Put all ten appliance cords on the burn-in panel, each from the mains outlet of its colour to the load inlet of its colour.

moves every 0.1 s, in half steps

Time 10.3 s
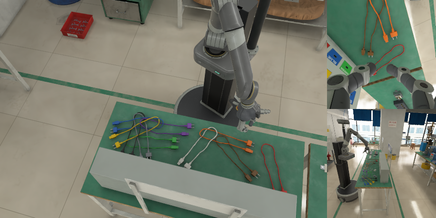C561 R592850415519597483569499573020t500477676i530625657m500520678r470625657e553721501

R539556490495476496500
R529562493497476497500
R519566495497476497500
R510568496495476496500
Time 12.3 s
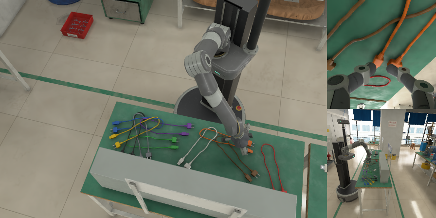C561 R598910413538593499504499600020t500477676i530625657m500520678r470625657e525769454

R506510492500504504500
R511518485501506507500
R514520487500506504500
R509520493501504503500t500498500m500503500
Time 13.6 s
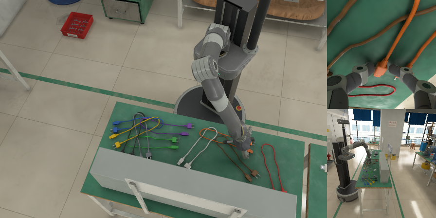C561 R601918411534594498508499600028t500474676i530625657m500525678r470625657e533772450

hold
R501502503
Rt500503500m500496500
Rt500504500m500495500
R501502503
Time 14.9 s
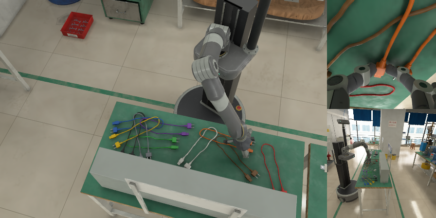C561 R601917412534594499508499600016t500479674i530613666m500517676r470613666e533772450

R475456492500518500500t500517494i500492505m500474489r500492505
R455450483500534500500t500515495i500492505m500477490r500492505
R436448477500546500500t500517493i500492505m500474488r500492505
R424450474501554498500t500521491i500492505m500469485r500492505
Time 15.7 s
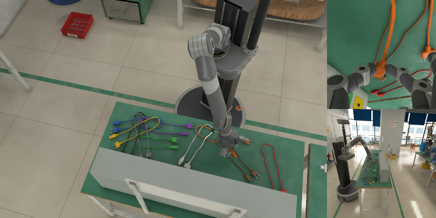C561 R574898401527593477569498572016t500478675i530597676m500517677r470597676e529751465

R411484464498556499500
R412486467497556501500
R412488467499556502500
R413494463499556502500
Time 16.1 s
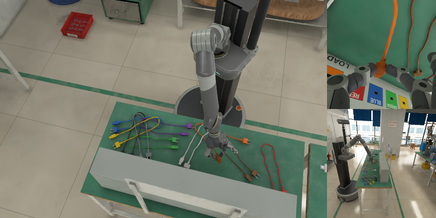C561 R554895393515593467593499536015t500479674i530597676m500517677r470597676e532747468

R420510464499554502500
R432522467499550502500
R450530474499536502500
R468530482499522502500
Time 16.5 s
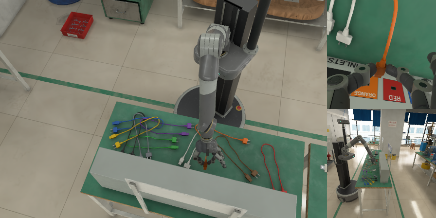C561 R538899385502593463600499501015t500479674i530597676m500517677r470597676e538750463

R486520492499510502500
R499506497
Rt500532484i500499500m500454471r500499500
Rt500527487i500497501m500460477r500497501
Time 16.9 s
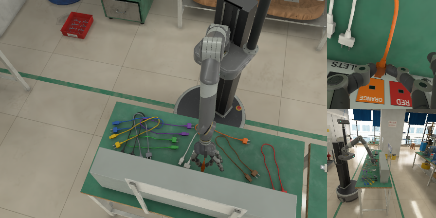C561 R536901384499593463600499496015t500479674i530596676m500517677r470596676e540752460

R499500497t500522490i500494502m500467483r500494502
R496500483500502500500t500517494i500494502m500474489r500494502
R492500468498504499500t500515494m500477490
R490502457498504499500i500501500r500501500
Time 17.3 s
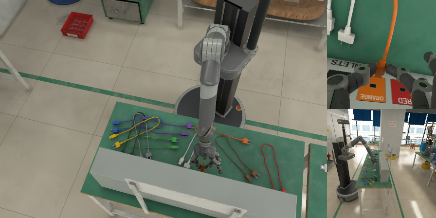C561 R535901381499593462600499495017t500478675i530590678m500518677r470590678e540754459

R487502453498504499500
R487500458498504499500i500503499r500503499
R489498465
R492500473
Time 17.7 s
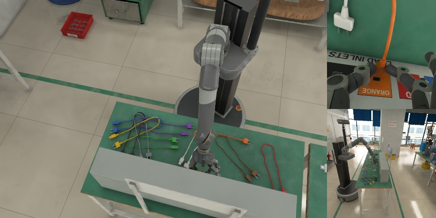C561 R533902371498592462600498492017t500478675i530593677m500518677r470593677e539758456

R494500478
R496500483e508508491
R497500486e509506493
R496498483e502508494
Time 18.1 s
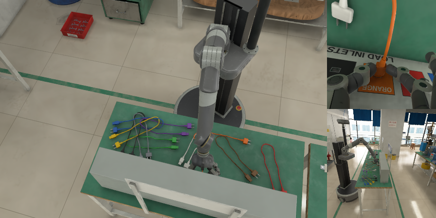C561 R532902367499592462600498492017t500478675i530593677m500518677r470593677e540760454

R493498482t500519492i500501499m500471486r500501499e498508495
R493500480t500523490m500466483e498510495
R493500475t500526488m500461479e498512495
R495500476t500529486m500457474e499512493
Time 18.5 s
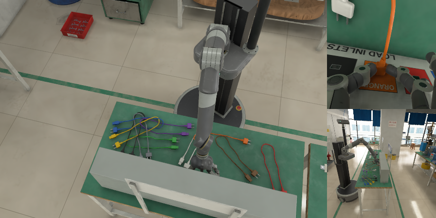C561 R531902365499593462600498492016t500479674i530594676m500518677r470594676e540762454

R494498474t500532484m500453470e499510493
R496500474t500533482m500450467e499510493
Rt500532483e500508496
hold
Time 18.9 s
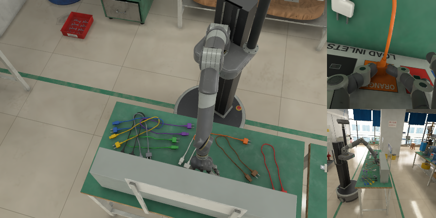C561 R531902365499593463600498492015t500480674i530594676m500518677r470595676e540762453

hold
R500500489
R502500501t500525489m500460478
R504500502t500509497m500485495
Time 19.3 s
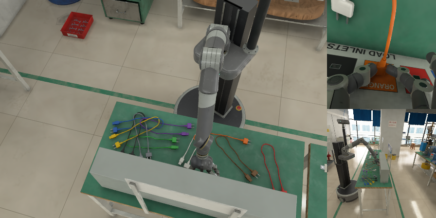C561 R531902365498592462600498492015t500479674i530594676m500518677r470595676e540761454

Rt500499500m500501500
Rt500498500m500502500
Rt500499499
hold
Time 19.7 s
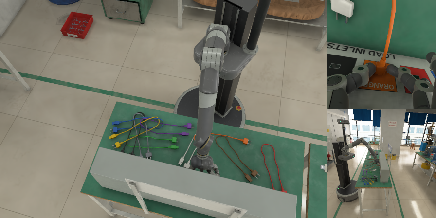C561 R531902365498592461600498492021t500476674i530594676m500520677r470595676e540761454

R500498504t500499500m500502500
R501482518t500499500
R501464538
R488462560500508500500i500506497m500502500r500506497
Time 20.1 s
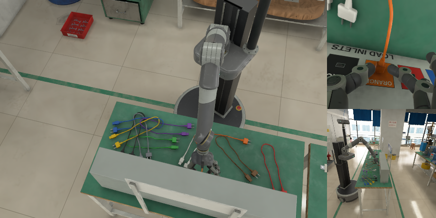C561 R531897371498592461600498492024t500475674i530595676m500522677r470595676e540757457

R474478578502514501500t500496501i500518491m500506501r500517491
R460504579502516501500t500490501i500520489m500511500r500520489
R452526573502516501500t500490501i500518488m500510500r500519488
R455544561502516501500t500492501i500512490r500513490
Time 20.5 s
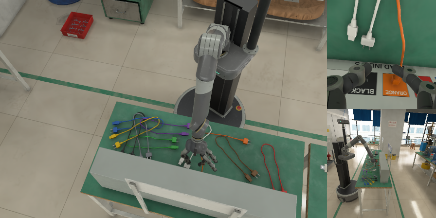C561 R522899387493592462598499479042t500467675i530616664m500532678r470617663e538750463

R464556548502516501500i500509492r500509493
R481554529500512500500i500506495
R490546513500506500500r500503497
R496526505i500502499r500501499
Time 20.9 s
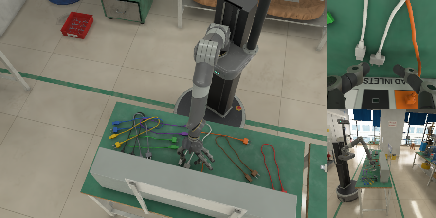C561 R518910393490593463596499472046t500465676i530624657m500534678r470624658e535756459

Rt500499500
hold
hold
R496510494507496499500
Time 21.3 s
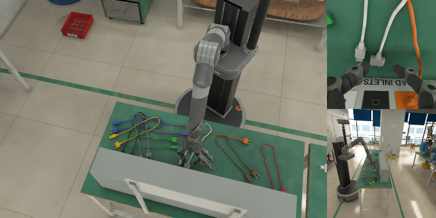C561 R518910393491593464596499473047t500464676i530625657m500534678r470625657e535756459

R493520491512492497500
R491524490512492497500
R493524491512492497500
R498522495
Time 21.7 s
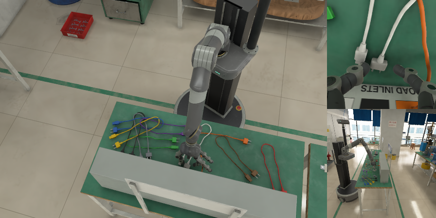C561 R516914391494596472598500478046t500465675i530625657m500534678r470625657e532761456

R501528498
R504528502
R505526504t500498502
hold
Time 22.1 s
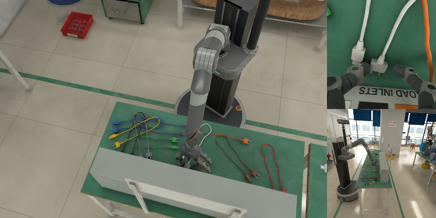C561 R516917390494596473598501479046t500465675i530625657m500534678r470625657e533763454

hold
R500500500499500497500
R502500501
hold
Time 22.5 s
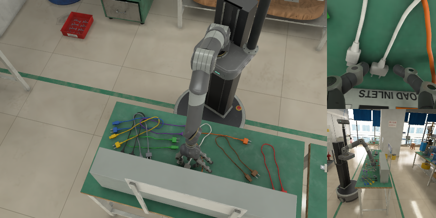C561 R516918390495596473598499479048t500463676i530625657m500534678r470625657e532764455

Rt500506500m500496501
hold
Rt500506499m500496500
Rt500506500m500494500
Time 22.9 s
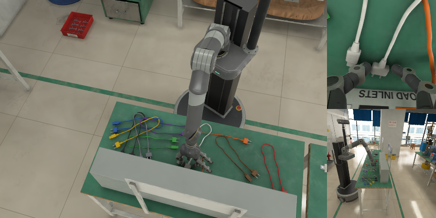C561 R516918391495596473598499479039t500468676i530625657m500530678r470625657e531764455

Rt500506500m500494500
Rt500505500m500495500
Rt500507498m500489497r500499501
Rt500521492i500496503m500468486r500494505
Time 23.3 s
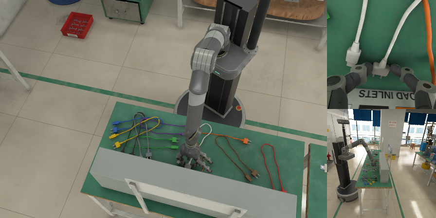C561 R516918391495596473598499479032t500471676i530624657m500527678r470624657e531764455

Rt500534484i500493506m500451472r500493506
Rt500535483i500493506m500450470r500492506
R499492502t500529487i500492506m500456477r500492506
R501476507t500524491i500492506m500462483r500492506
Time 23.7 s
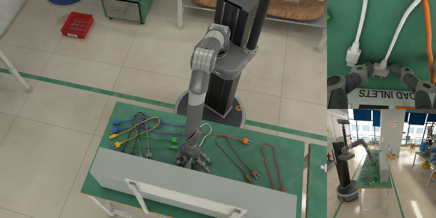C561 R516917391495596473598499479030t500473675i530615665m500526678r470614665e531764455

R502452510t500519493i500492506m500470488r500492505
R501430507t500517494i500492505m500473489r500492505
R501416507i500492505r500492505
R501410503t500521492i500496503m500467486r500492505
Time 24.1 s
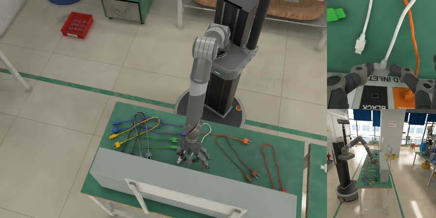C561 R517901393495596472598499479031t500473675i530605672m500526678r470604672e533753462

R500420500t500525490i500495503m500461482r500492505
R500438500t500528488i500497501m500457478r500494503
R500460500t500532486i500500499m500452474r500497501
Rt500535484i500499500m500448470
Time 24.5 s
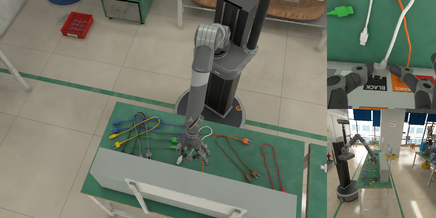C561 R517889393495596472598499479030t500473675i530603673m500526678r470597675e535744470

Ri500495502r500498501
Rt500529487i500491504m500455476r500494502
Rt500524491i500491504m500462483r500492503
R500492500t500518494i500491504m500469488e510496502
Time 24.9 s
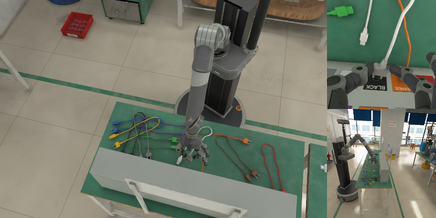C561 R517889393495596473598499479030t500473675i530594677m500526678r470591678e535744470

R502478501t500516494i500495502m500472489r500498501
R507462499500498500500i500499500r500501500
R510448498499494502500t500517494i500502499r500503499
R523442492497488503500
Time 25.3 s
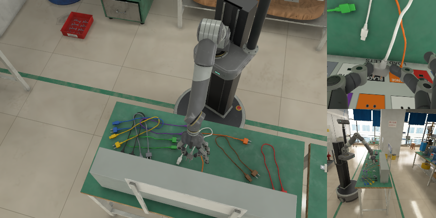C561 R519879392495596471598500482031t500473675i530591677m500526678r470592678e538739474

R544444484495484502500i500503499r500503499
R558460477495482502500
R566482473495482502500
R558496475497486503500
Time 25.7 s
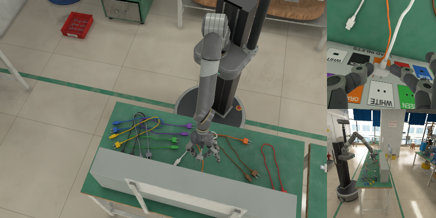C561 R532872387497594467600501495031t500473675i530593677m500526678r470594677e543735477

R546502483497492503500
R529504488497496501500
R512502497
hold
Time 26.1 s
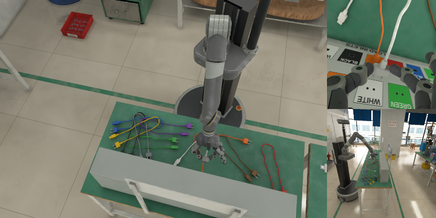C561 R537873385497594466600502498031t500473675i530594677m500526678r470594677e546736476

hold
R494500484501498498500
R485500468502498496500
R481500457502500496500
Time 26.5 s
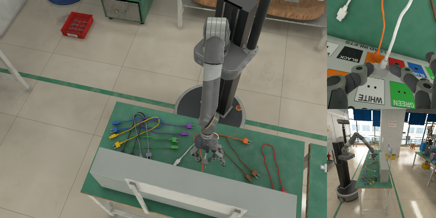C561 R535873380499594467600501499031t500473675i530594677m500526678r470594677e544738474

R485500454500500496500
R487500460
R488500467501500498500
R493498475
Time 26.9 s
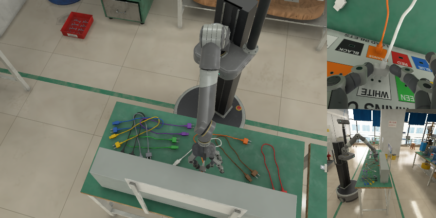C561 R532873372501594467600499499031t500473675i530594677m500526678r470594677e540743469

R495498481
R494500482
R493500482
R494500482
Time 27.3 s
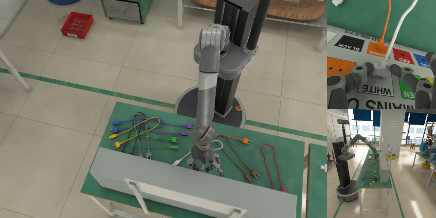C561 R532873368501595468600498499031t500473675i530594677m500527678r470594677e540745467

R493498480t500519493m500469488
R491500475t500523491i500501499m500464484
R493502475t500527489m500459480
R493498471t500529487m500454476
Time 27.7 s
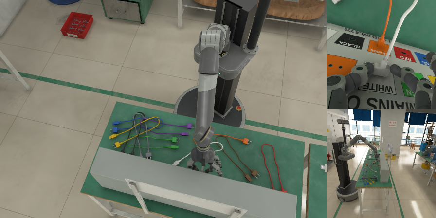C561 R531873366501595468600498498030t500474675i530594676m500527678r470594677e539747465

R492500468t500533485m500449472e505512487
R491500470t500536483m500445468
Rt500535483
hold
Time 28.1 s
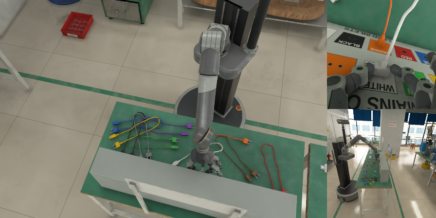C561 R531873365501595468600498498030t500474674i530594676m500527678r470594677e540748464

hold
hold
R498498488
R502498501t500527489m500456479
R501498503t500510497m500484495
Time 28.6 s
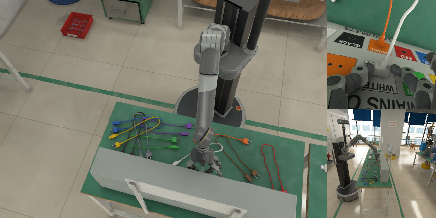C561 R531873365501595467600498499030t500474675i530594676m500527678r470594677e540747465

Rt500499500m500501500
R500500500t500498499m500502500
Rt500498499m500502500
hold
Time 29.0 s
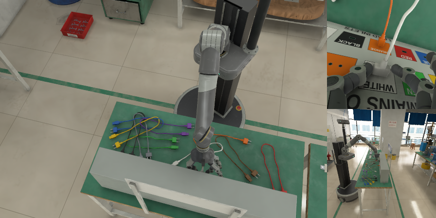C561 R531873365501594467600499499036t500471674i530594676m500530678r470594677e540747465

R501496503t500496500i500506498m500503500r500506497
R510480517t500494501i500515492m500503500r500517491
R524464532500498500500i500517491r500521488
R552466537500486500500t500497501i500516490r500520487
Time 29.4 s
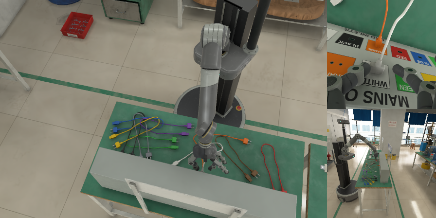C561 R535868370501594467600499501044t500466675i530610668m500533678r470613667e541742469

R577484535500474500500t500503501i500517487m500495500r500515488
R589508525498470499500
R595526516498470499500t500504501m500495500
R595534512500468500500t500504499i500502498m500494498
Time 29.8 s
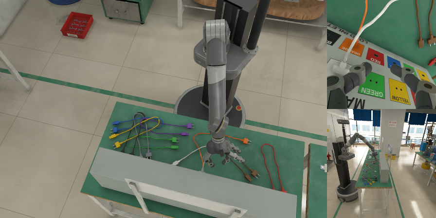C561 R555870375509594467597499524035t500469676i530624657m500528678r470622660e544739472

R594534509500468500500t500512497i500497503m500482494r500499500
R594534509498468499500t500501500i500501500m500501500r500504497
R596534510499468497500m500506502
R594534509499468497500m500509503r500505496
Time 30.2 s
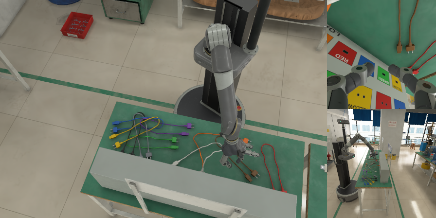C561 R576878378517594470588499547030t500472675i530625657m500525677r470623659e546743467

R594536509498468499500r500503497
R594536509498470499500e523526471
R591540510499470497500e520532467
R579556509499468497500
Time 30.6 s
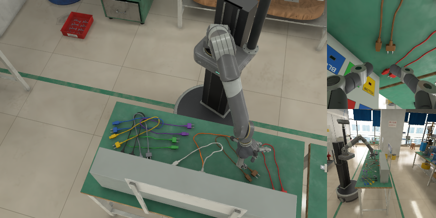C561 R597887380525593474574499567033t500471676i530625657m500527678r470625657e551749461

R563570505499468497500
R540580504499470497500
R521584502497474497500
R506572500498480499500
